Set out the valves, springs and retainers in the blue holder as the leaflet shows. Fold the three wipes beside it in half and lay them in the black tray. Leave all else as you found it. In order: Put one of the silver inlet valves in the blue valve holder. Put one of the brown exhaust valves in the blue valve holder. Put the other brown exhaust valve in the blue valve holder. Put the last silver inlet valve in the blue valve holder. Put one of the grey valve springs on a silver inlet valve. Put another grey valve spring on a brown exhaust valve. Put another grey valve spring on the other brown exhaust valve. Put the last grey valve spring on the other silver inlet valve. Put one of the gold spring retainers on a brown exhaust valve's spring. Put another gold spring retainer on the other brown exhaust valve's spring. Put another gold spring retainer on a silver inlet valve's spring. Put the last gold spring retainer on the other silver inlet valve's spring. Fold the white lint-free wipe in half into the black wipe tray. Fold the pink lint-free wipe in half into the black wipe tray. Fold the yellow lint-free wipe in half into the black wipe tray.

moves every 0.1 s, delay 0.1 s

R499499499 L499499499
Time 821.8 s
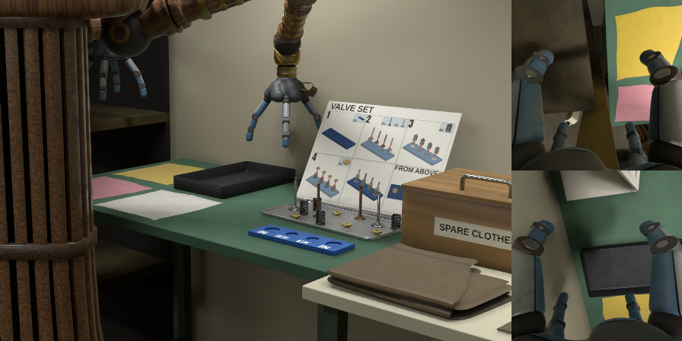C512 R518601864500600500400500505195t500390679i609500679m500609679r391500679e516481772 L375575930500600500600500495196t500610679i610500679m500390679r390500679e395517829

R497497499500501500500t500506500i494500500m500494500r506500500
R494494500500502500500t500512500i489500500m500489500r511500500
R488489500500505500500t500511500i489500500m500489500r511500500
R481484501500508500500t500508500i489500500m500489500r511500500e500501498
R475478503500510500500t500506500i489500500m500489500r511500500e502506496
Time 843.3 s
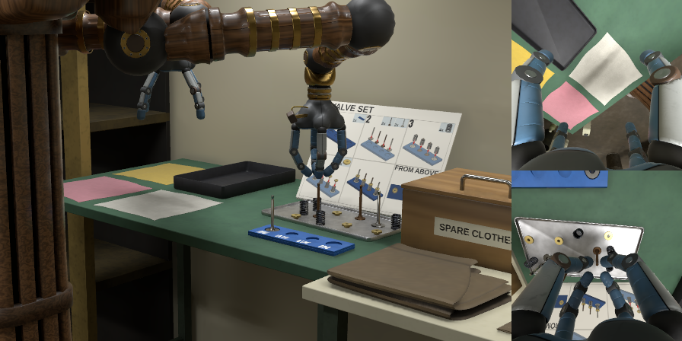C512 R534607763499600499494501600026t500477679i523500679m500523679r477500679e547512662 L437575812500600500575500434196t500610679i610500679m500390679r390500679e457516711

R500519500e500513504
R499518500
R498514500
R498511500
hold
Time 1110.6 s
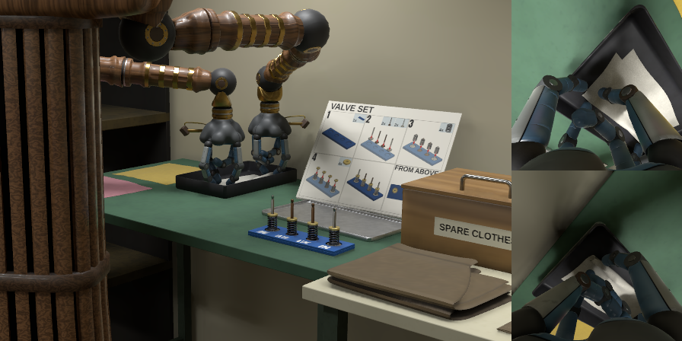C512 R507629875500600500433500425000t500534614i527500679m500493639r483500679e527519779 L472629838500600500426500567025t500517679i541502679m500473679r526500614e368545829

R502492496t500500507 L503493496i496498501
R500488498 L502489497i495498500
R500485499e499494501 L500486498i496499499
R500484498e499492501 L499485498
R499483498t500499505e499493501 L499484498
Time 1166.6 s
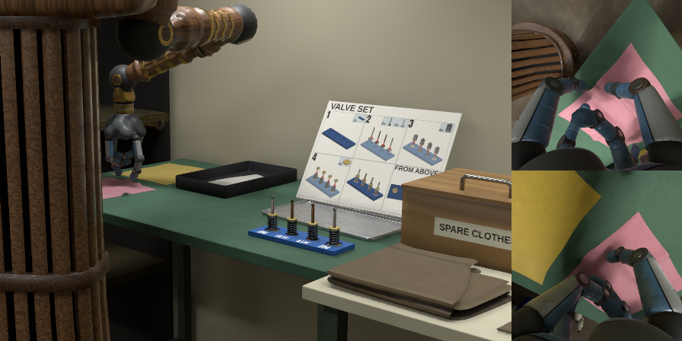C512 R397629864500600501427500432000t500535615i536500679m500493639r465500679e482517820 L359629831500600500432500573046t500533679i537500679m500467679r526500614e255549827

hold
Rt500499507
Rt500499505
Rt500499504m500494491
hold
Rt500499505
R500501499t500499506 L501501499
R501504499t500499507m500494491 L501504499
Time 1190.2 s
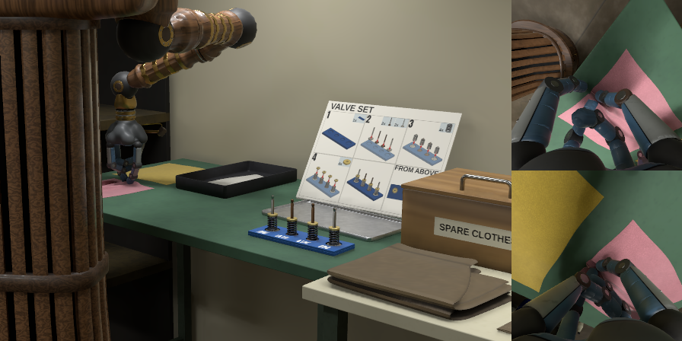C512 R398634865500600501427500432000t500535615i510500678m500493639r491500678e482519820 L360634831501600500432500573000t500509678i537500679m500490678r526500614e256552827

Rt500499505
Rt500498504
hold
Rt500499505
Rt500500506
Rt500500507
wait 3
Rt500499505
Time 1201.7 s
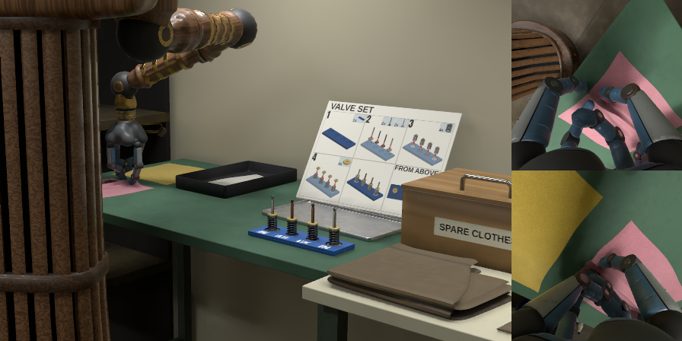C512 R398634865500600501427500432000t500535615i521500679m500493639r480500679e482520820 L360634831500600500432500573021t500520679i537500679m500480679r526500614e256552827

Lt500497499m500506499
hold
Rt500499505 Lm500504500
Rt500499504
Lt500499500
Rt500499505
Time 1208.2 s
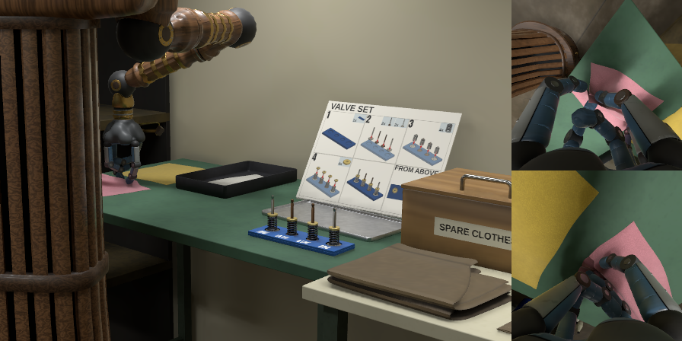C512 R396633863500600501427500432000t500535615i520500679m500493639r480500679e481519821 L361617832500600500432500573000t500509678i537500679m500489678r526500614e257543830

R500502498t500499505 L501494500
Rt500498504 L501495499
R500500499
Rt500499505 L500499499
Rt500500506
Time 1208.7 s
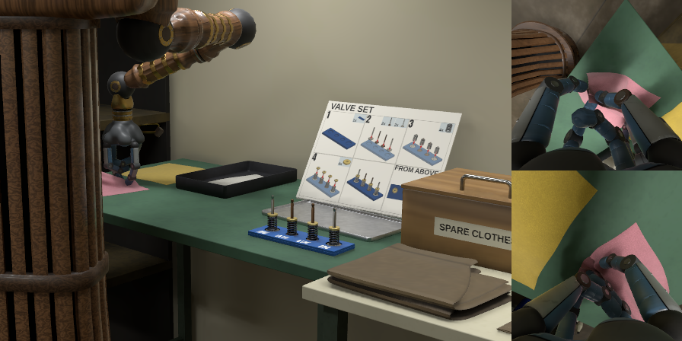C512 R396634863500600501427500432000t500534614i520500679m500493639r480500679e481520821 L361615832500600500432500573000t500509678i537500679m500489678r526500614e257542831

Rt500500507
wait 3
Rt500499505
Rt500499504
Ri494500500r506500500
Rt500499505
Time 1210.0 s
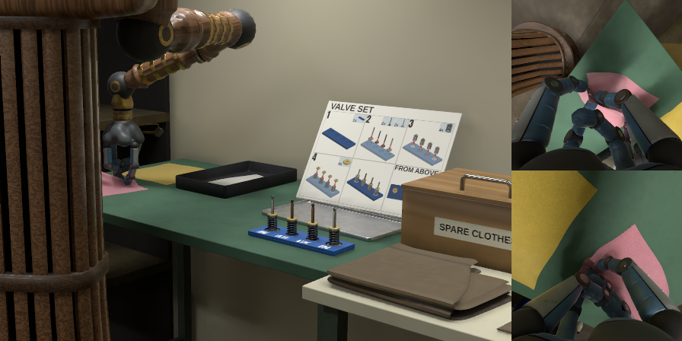C512 R396634863500600501427500432000t500535615i514500679m500493639r485500679e481520821 L361615832500600500432500573000t500509678i537500679m500489678r526500614e257542831

Rt500499505
Rt500499504
hold
Rt500499505
Rt500499506
Rt500500507
Ri493500498r506500499
Ri492500497r507500498
Ri492500497r508500497
Rt500499505r506500498
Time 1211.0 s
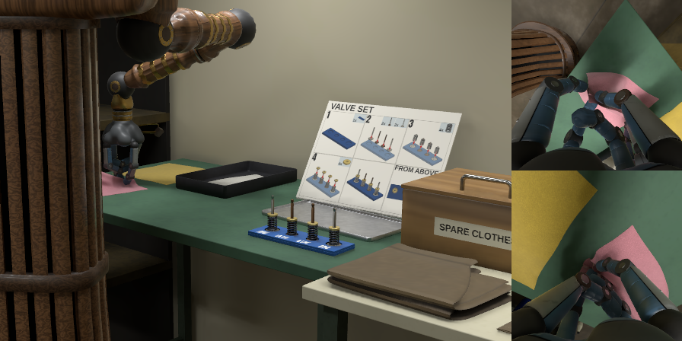C512 R396634863500600501427500432000t500535615i510500678m500493640r489500678e481520821 L361615832500600500432500573000t500509678i537500679m500489678r526500614e257542831

Rt500498504r505500497
Rr505500497
Rt500499505
Rt500500506
Rt500500507
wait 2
Rt500499507
Rt500499505
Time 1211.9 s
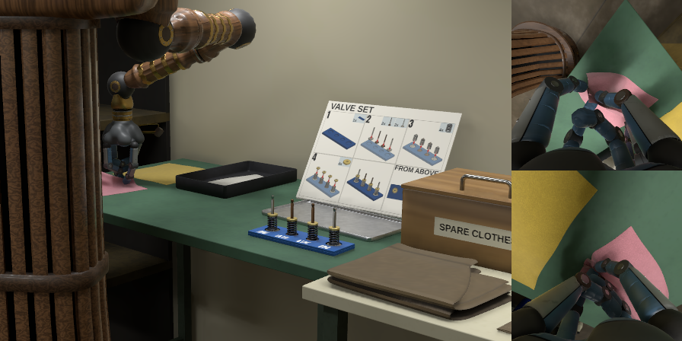C512 R396634863500600501427500432000t500535615i509500678m500493640r490500678e481520821 L361615832500600500432500573000t500509678i537500679m500489678r526500614e257542831

Rt500499504
hold
Rt500499505
Rt500499506
R501496499t500499507
R501493500e500496500 L501498499
R501491500e499494501 Le501499501
R501491500
R501492500t500499505 L500499499
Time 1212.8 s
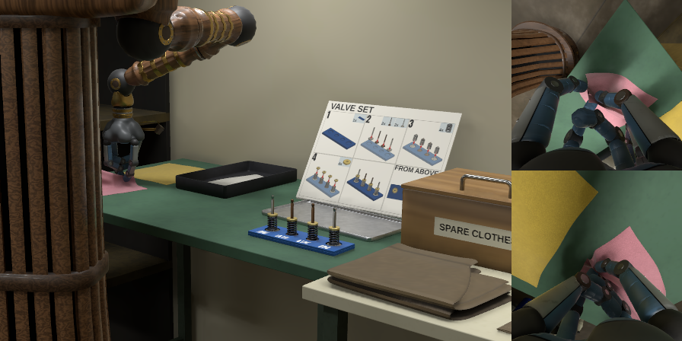C512 R396631863500600501427500432000t500535615i509500678m500493640r490500678e481517821 L361615832500600500432500573000t500509678i537500679m500489678r526500614e257541831

R502491500t500499504 L500497499
R502491500
R501491500t500499505
R501490500t500499506 L500498499
R501490500t500500507
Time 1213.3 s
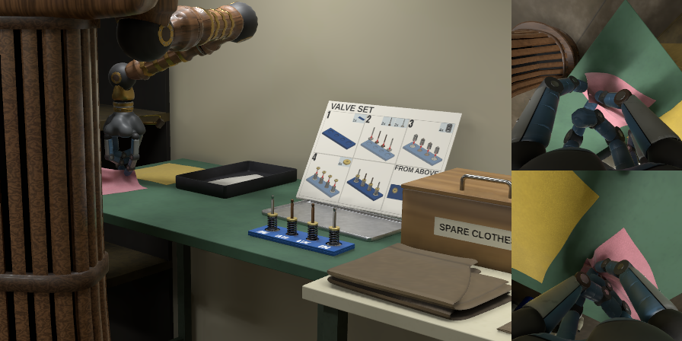C512 R397626864500600501427500432000t500535614i509500678m500493639r490500678e483515820 L361614832500600500432500573000t500509678i537500679m500489678r526500614e257541831

R502491500 L501498499
R502491500e499494500
R501490500 L500498500
R501489500t500499505
R501489500t500498504 L500498499
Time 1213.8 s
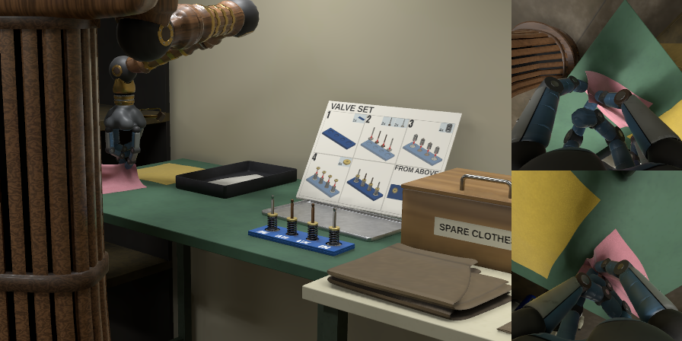C512 R397621864500600501427500432000t500535615i509500678m500493640r490500678e483511819 L361613832500600500432500573000t500509678i537500679m500489678r526500614e257541831

R501490500
R501490500t500499505 L501498499
R501490500t500500506
R501490500t500500507 L500498499
R501491500
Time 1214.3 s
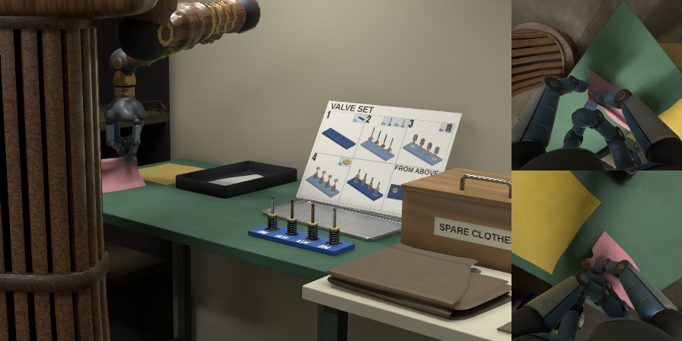C512 R398616865500600501427500432000t500535615i509500678m500493639r490500678e484509819 L362613832501600500432500573000t500509678i537500679m500489678r526500614e257540831

R502491499
R502492499t500499507 L501499499
Rt500499505
Rt500499504
hold
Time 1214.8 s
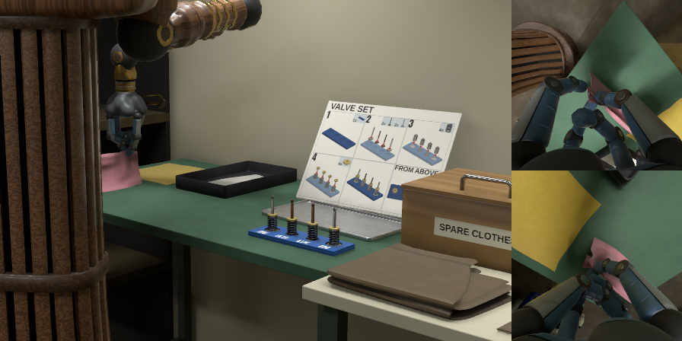C512 R398612865500600501427501432000t500535615i509500678m500493640r490500678e485507818 L362612832501600500432500573000t500509678i537500679m500489678r526500614e257540831

Rt500499505
Rt500499506
R500499499t500499507
hold
hold
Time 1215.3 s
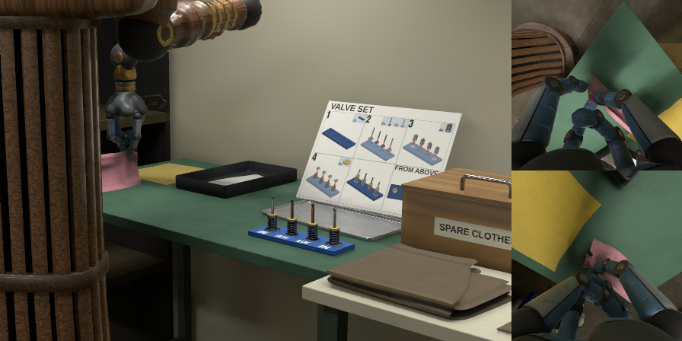C512 R398612865500600501427500432000t500535615i509500678m500493639r490500678e485507818 L362612832500600500432500573000t500509678i537500679m500489678r526500614e258540831

hold
Rt500499505
R500498499t500499504 L500498499
R501495499e497496501 L500494499
R501490500t500499505 L501490499
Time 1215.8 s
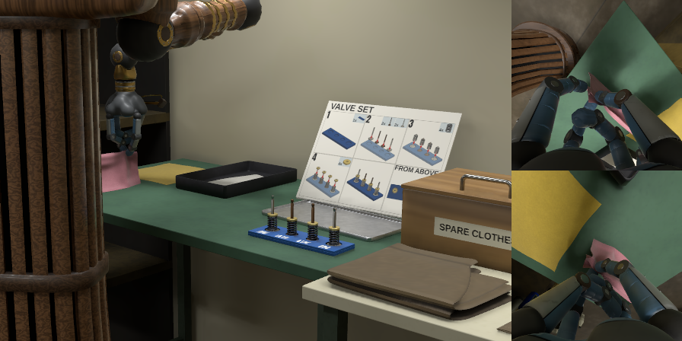C512 R398612865500600501427500432000t500535615i509500678m500493640r490500678e485507818 L362612832501600500432500573000t500509678i537500679m500489678r526500614e257540831

R502484500t500499506 L501485499
R503481500t500500507 L502481500
R504480501 L504480500
R506482503 L507482502
R510485505e503493497 L510485504
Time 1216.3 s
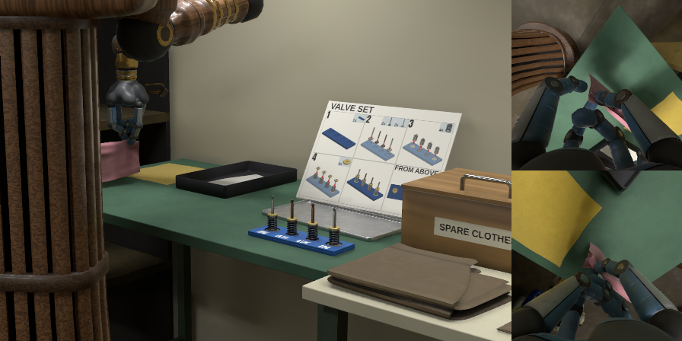C512 R400602866500600501427501432000t500535615i509500678m500493640r490500678e487501816 L363602833501600500432500573000t500509678i537500679m500489678r526500614e259535833

R515489507t500499505e505495496 L515489507
R520494510499499500500t500498504e509501495 L522494509500499501500
R525498513e510504495 L527498511
R530500515500499500500t500499505e511504494 L532500513500499500500
R533501516t500500506e512504493 L534501514500499499500
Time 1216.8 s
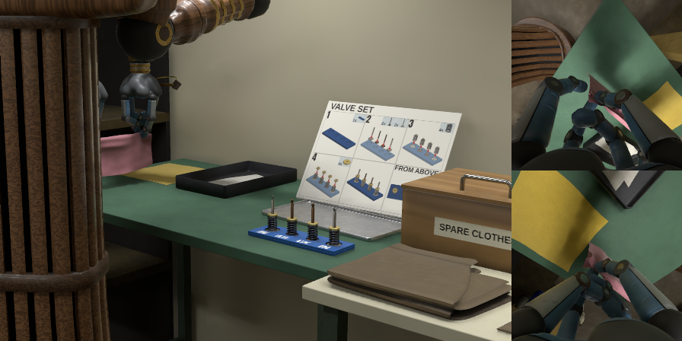C512 R410599872500600500428500431000t500534614i509500678m500493639r490500678e491500813 L374599838499600500431500572000t500509678i537500679m500489678r526500614e269533838

R533500516500499500500t500500507 L534501514500499499500
R532500516501498500500 L533501514501498500500
R532501516 L533501514e533499509
R532501516500499499500t500499507 L534501515501499499500e534496508
R532501516t500499505 L534501515
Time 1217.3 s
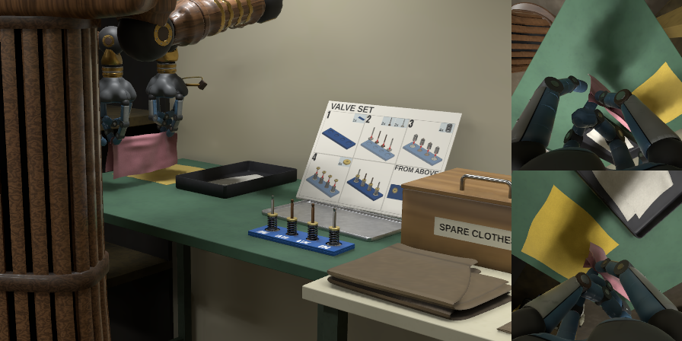C512 R431600883500600500430500429000t500535615i509500678m500493640r490500678e499502808 L396600847499600499429500570000t500509678i537500679m500489678r526500614e292532845

R532501517501499500500t500499504e505507498 L533501515501499499500
R532500517501499500500e504505498 L532500514
R531500516t500499505e503507499 L532500514501499499500
R531500516501499499500t500499506e502509500 L533501515501498499500
R532500517t500499507e500509502 L533501515
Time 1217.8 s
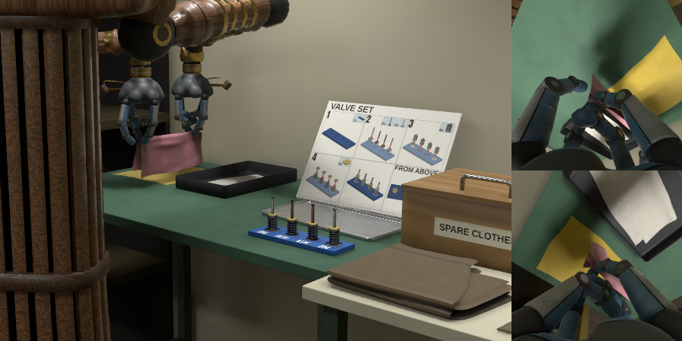C512 R450601892500600500431500427000t500535615i509500678m500493639r490500678e503505805 L415601856500600499427500569000t500509678i537500679m500489678r526500614e311532847

R531501517500499500500e499510502 L533500515
R531500517500498500500e498511503 L532500515501499499500
R530500516e496510505 L531500514
R527500514501499499500t500499505e496508504 L529500513501499499500
R522500511t500499504e495509506 L524500511
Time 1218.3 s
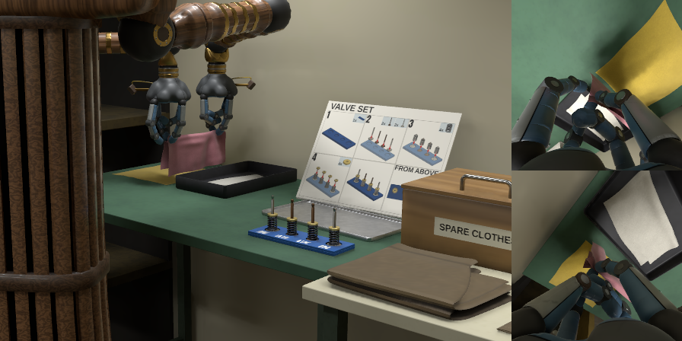C512 R466602901499600499433499426000t500535615i509500678m500493640r490501678e503508805 L432602864500600499426501568000t500509678i537500679m500489678r526500614e327531846

R517499509e495508505 L517500508
R510499506t500499505e494506506 L510499505502499500500
R505499502t500499506 L505499502
R501498500t500500507 L501499500501500499500
hold
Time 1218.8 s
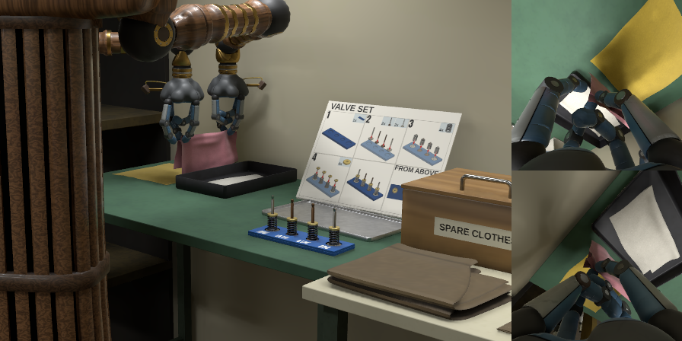C512 R474602905500600500433500426000t500535615i509500678m500493639r490501678e503510806 L440602867500600500426500567000t500509678i537500679m500489678r526500614e338530844

hold
hold
Rt500499505
Rt500498504
R498498499 L497499499
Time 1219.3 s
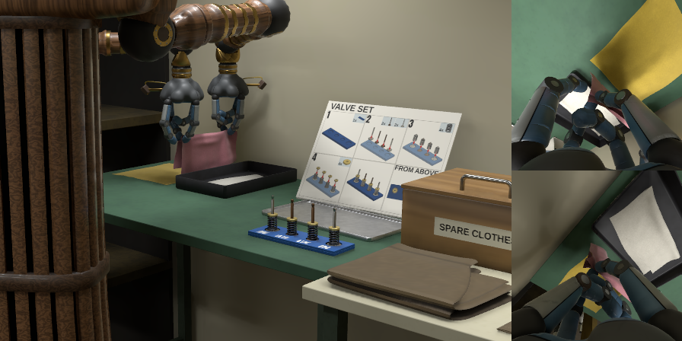C512 R474602905500600500433500426000t500535615i509500678m500493640r490501678e503510806 L440602867500600500426500567000t500509678i537500679m500489678r526500614e338530844

Rt500499505
Rt500500506
Rt500500507
hold
hold
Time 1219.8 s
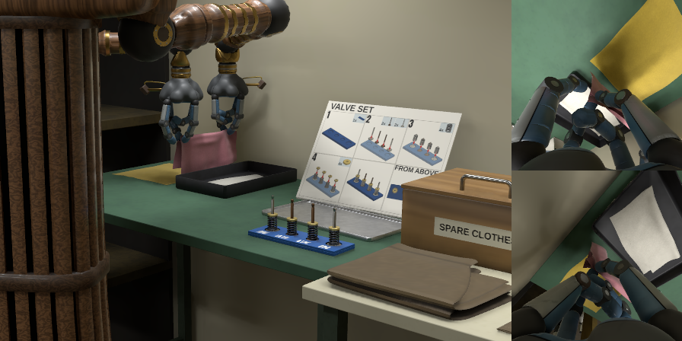C512 R473602905500600500433500426000t500535615i509500678m500493639r490501678e503510806 L439602867500600500426500567000t500509678i537500679m500489678r526500614e337530844

Rt500499507
Rt500499505
Rt500498504
hold
Rt500499505
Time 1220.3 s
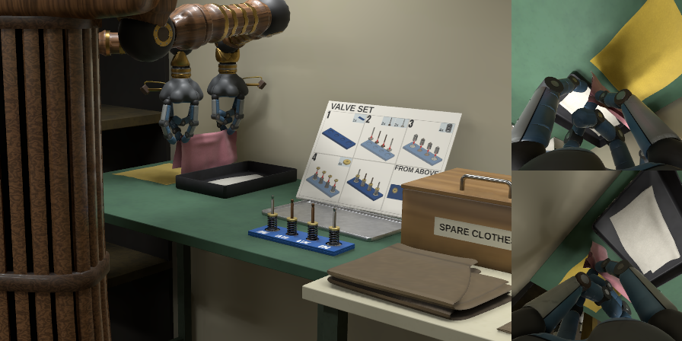C512 R473602905500600500433500426000t500535614i509500678m500493640r490501678e503510806 L439602867500600500426500567000t500509678i537500679m500489678r526500614e337530844

Rt500500506
Rt500500507
hold
hold
Rt500499507
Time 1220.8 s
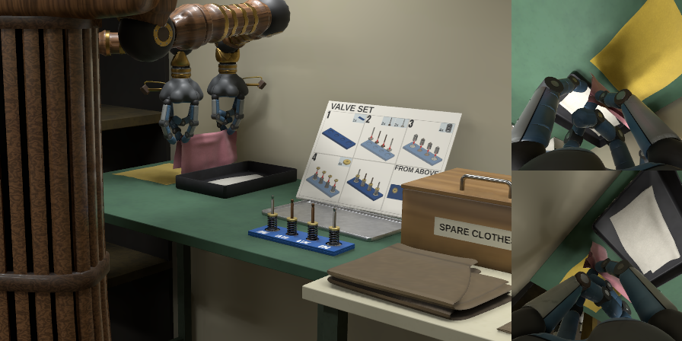C512 R473602905500600500433500426000t500535615i509500678m500493639r490501678e503510806 L439602867500600500426500567000t500509678i537500679m500489678r526500614e337530844

Rt500499505
Rt500499504
hold
Rt500499505
Rt500499506
R500500498t500499507 L500500498
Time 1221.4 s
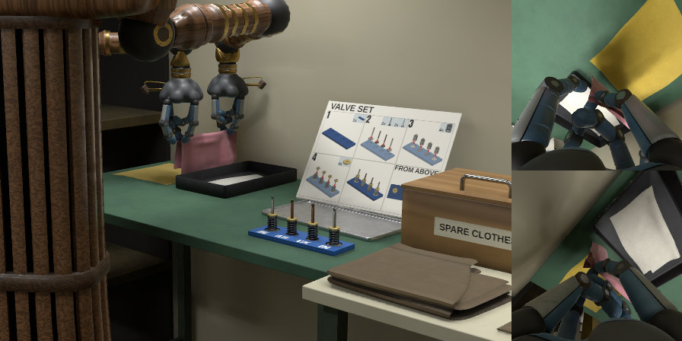C512 R473602905500600500433500426000t500535615i509500678m500493639r490501678e503510806 L439602867500600500426500567000t500509678i537500679m500489678r526500614e337530844

R502502496 L502502497
R505505495 L504506495
R508508493 L507508492
R509509491t500499505 L510509490
R511508489t500499504 L511509489
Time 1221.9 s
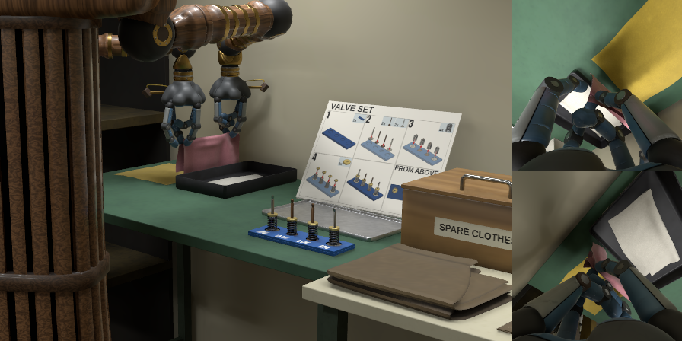C512 R476605903500600500433500426000t500535615i509500678m500493640r490501678e505512805 L442605866500600500426500567000t500509678i537500679m500489678r526500614e339532843

R512508488 L511508488
R511508488t500499505e506504495 L511508488
R511508488t500499506 L511508488
R511507488t500500507 L511508488
R511507488 L511507488
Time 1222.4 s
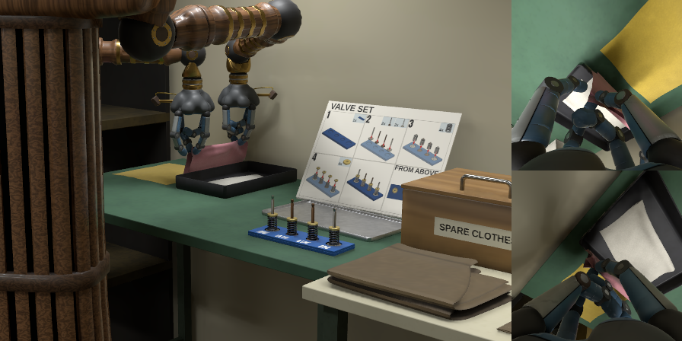C512 R483611897500600500433500426000t500535615i509500678m500493639r490501678e512513798 L449611859500600500426500567000t500509678i537500679m500489678r526500614e347536840

R511506489 L510507489
R511506489 L510507489e514502495
R510506489t500499505 L510506489
R510506489t500498504 L510506489
R510507489 L510507488
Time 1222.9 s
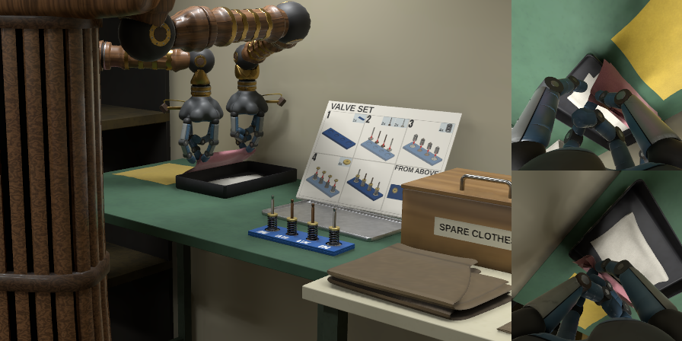C512 R490615891500600500433500426000t500535615i509500678m500493640r490501678e517515793 L456615853500600500426500567000t500509678i537500679m500489678r526500614e353537838

R510507490t500499506e504504495 L509506489
R510506490 L508506491
R508505491t500500507 L508506491
R507505492 L507506491
R507506492 L507506492
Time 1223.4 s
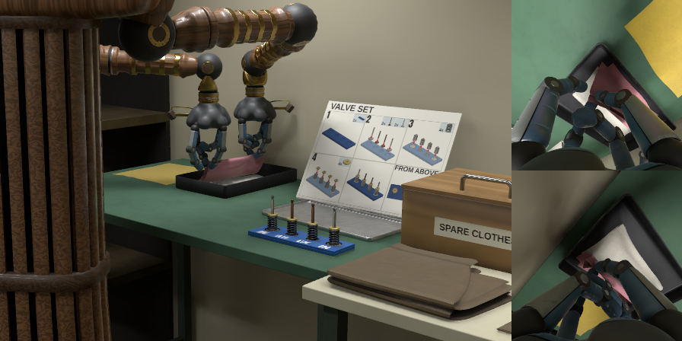C512 R496619886500600500433500426000t500535615i509500678m500493639r490501678e520516789 L462619848500600500426500567000t500509678i537500679m500489678r526500614e358540835

R507506492 L507506492
R507506492t500499505 L506506492
R507506492 L506506492
R505505493 L505505493
R504504495 L504505494
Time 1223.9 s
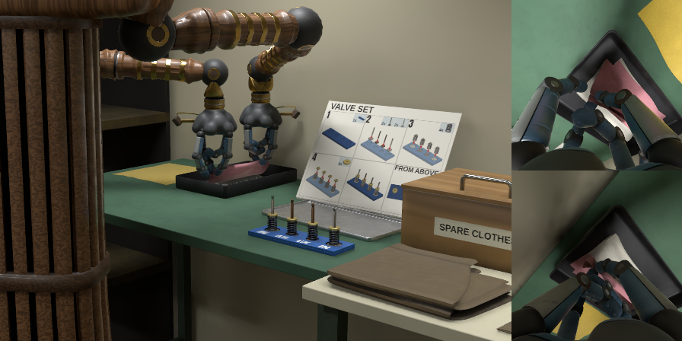C512 R500623882500600500433500426000t500535615i509500678m500493640r490501678e523518785 L465623845500600500426500567000t500509678i537500679m500489678r526500614e362542833

R503504495t500499506 L503505495
R503505495t500499507 L503505495
R504505495e500503501 L503504495
R504505495 L503505495e509499496
R503504496 L503504496e510501495
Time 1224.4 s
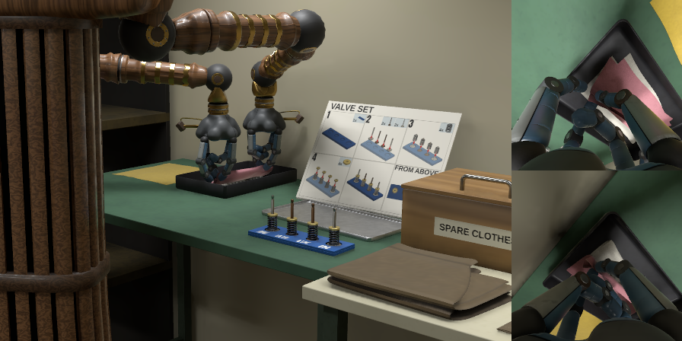C512 R503627880500600500433500426000t500535615i509500678m500493639r490501678e524519783 L468627842500600500426500567000t500509678i537500679m499489678r526500614e365543831

R502503497t500499505 L502502496e508504495
R501501497t500499504 L500502497e505502497
hold
Rt500499505
Rt500499506
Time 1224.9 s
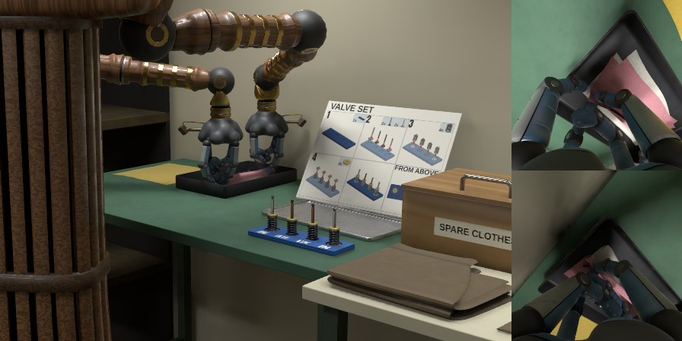C512 R504628879500600500433500426000t500535615i509500678m500493640r490501678e525520783 L470628841500600500426500567000t500509678i537500679m499489678r526500614e366544831

Rt500500507
hold
hold
Rt500499507
Rt500498505
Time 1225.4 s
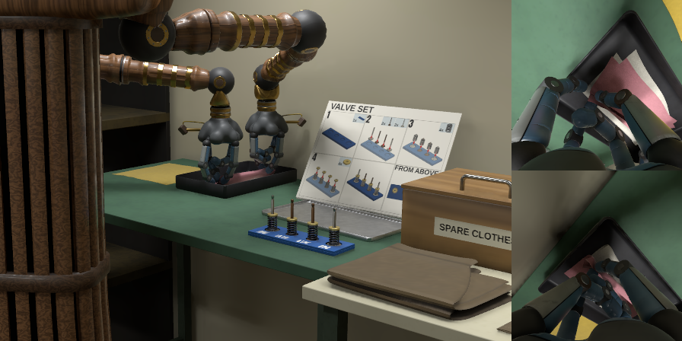C512 R504628879500600500433500426000t500535615i509500678m500493640r490501678e525520783 L470628841500600500426500567000t500509678i537500679m499489678r526500614e366544831

Rt500498504
hold
Rt500499506
hold
Rt500500507
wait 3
Rt500499505
Rt500498504
hold
Rt500499505
Rt500500506
Rt500500507
hold
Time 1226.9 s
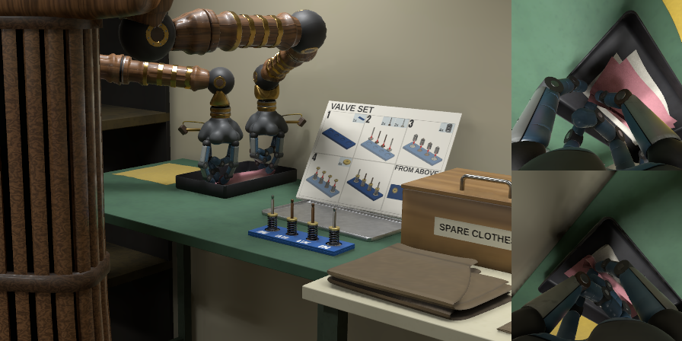C512 R504628879500600500433500426000t500535615i509500678m500493639r490501678e525520783 L470628841500600500426500567000t500509678i537500679m500489678r526500614e366544831

hold
Rt500499507
Rt500499505
Rt500498504
hold
Rt500499505
Rt500500506
Rt500500507
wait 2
Rt500499507
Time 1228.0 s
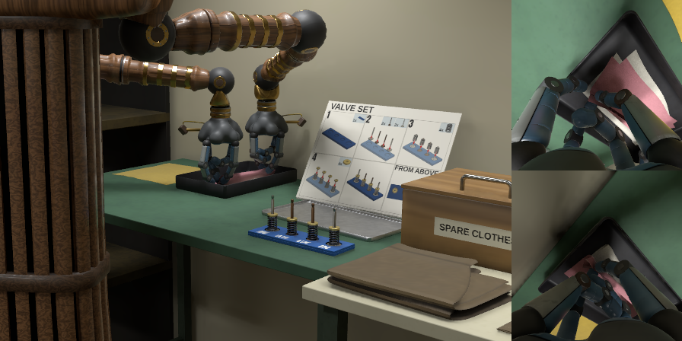C512 R504628879500600500433500426000t500535615i509500678m500493640r490501678e525520783 L470628841500600500426500567000t500509678i537500679m500489678r526500614e366544831

Rt500499505
Rt500498504 Lt500508501m500494501
hold
Rt500499505
Rt500500506 Lm500494500
Rt500500507 Lm500494500
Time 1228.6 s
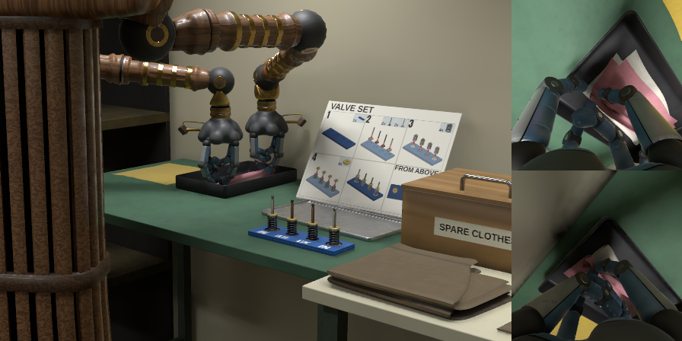C512 R504628879500600500433500426000t500535615i509500678m500493639r490501678e525520783 L470628841500600500426500567014t500517679i537500679m500483679r526500614e366544831

Lm500494500
Lm500494500
Rt500499507 Lm500494500
Rt500499505 Lm500494500
Rt500498504 Lm500494500
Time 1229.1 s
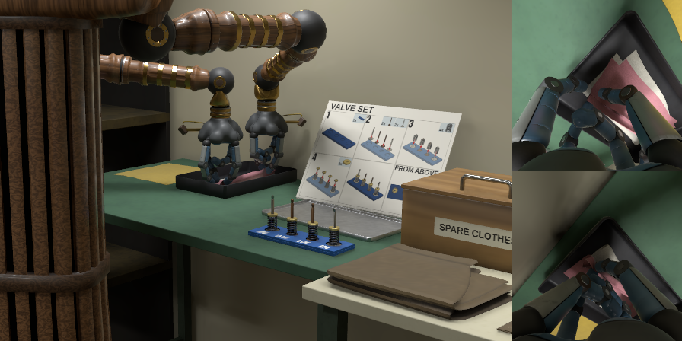C512 R504628879500600500433500426000t500535615i509500678m500493640r490501678e525520783 L470628841500600500426500567023t500517679i537500679m500475678r526500614e366544831

Lm500493501
Rt500499505
Rt500500506
Rt500500507i505500501r497499500
Ri506500501r494499501
